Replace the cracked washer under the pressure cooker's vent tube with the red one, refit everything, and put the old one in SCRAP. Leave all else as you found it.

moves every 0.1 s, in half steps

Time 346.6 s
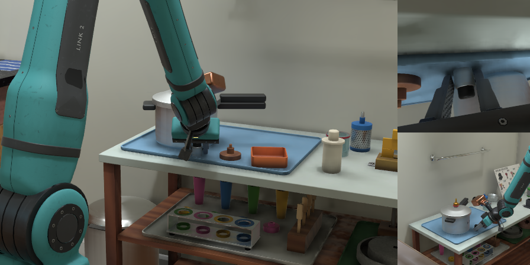C516 R504622633504569572400500505025

hold
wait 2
R495482496
R493464490
R490434485
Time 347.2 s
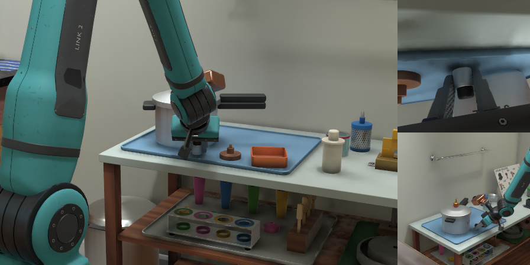C516 R503620632504569572400500505026

R490410485
R493388488
R497376495
R498378501
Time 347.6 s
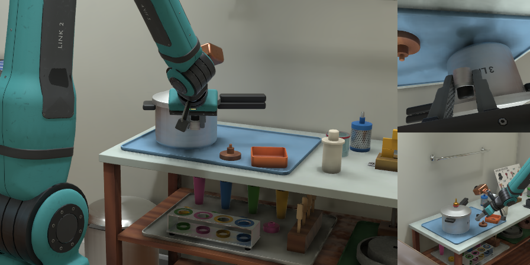C516 R502601630504569572400500505026

R497390511500498500500
R492402536500496500500
R486410564501492502500
R479420590501490502500
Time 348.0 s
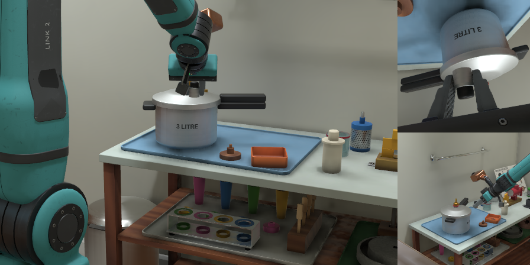C516 R501583636502569572400500503026

R478428604502490499500
R477440607502490499500
R479454602503490501500
R482476577503492501500
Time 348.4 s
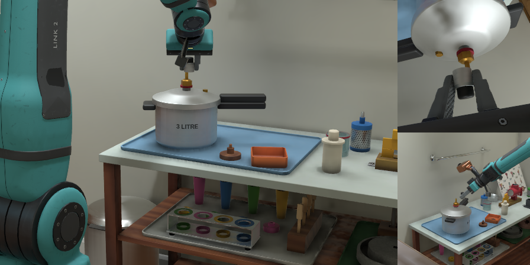C516 R497572655498569572400500496026

R487498552
R494504523
R497502508
hold
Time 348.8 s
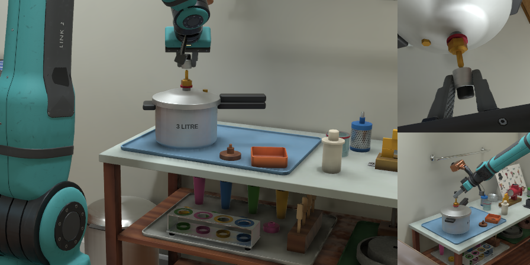C516 R496572662496569573400500495026

hold
R499498498
R499500498
R499502498
R499506498
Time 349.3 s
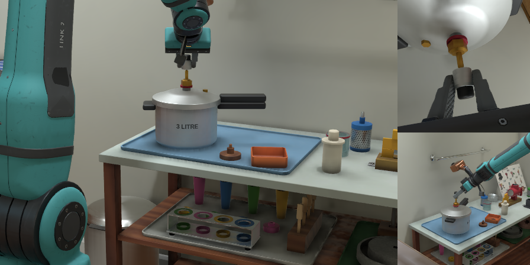C516 R496573662496569573400500495026

R499508498
R499510498
R499510498
R499510498
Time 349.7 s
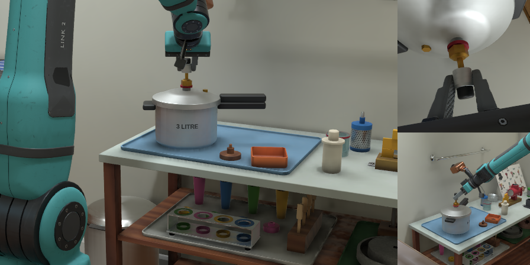C516 R496575662496569573400500495026

R499510498
R499508498
R499508498
R499510498
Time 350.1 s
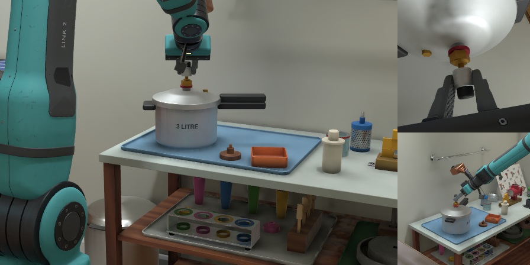C516 R496577662496569573400500494026

R499508498
hold
hold
R499498498500500500522
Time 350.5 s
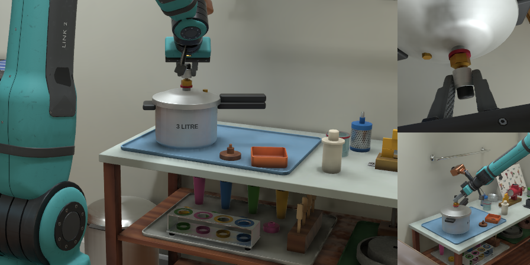C516 R496578662496569573400500495026

hold
hold
hold
R497498499
hold
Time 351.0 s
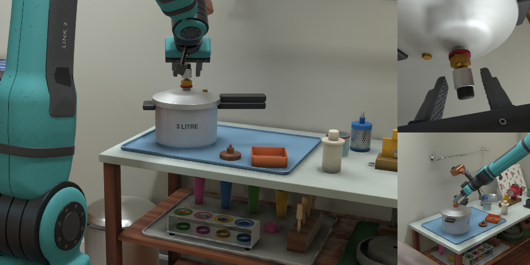C516 R496578662496569573400500495048

hold
hold
R500484496
R500468491
R500446479
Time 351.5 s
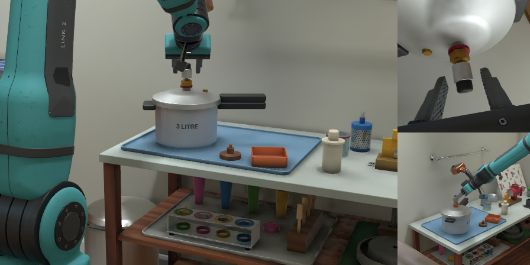C516 R496575662496569573400500495048

R500434466500502500500
R502428456
R503430453500504500500
R503444462
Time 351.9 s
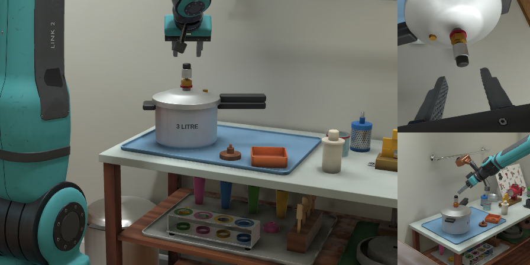C516 R496563654497569573400500496048

R501460472
R502480486
hold
R499496498
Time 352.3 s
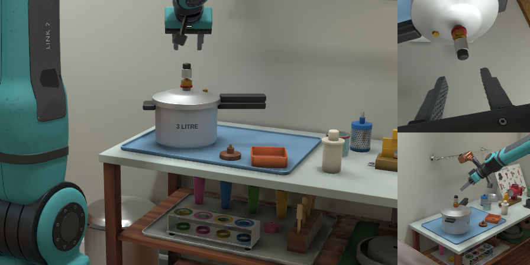C516 R496559652497569573400500496048

hold
hold
hold
hold
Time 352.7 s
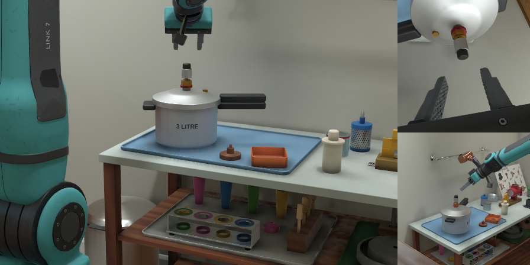C516 R496559652497569573400500496048

hold
hold
hold
hold
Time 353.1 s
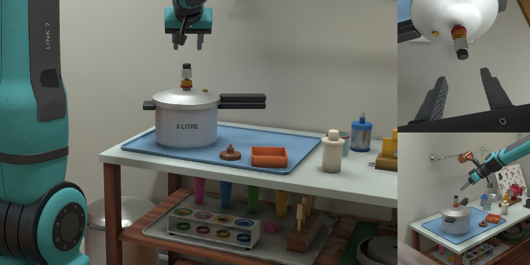C516 R496559652497569573400500496048

done
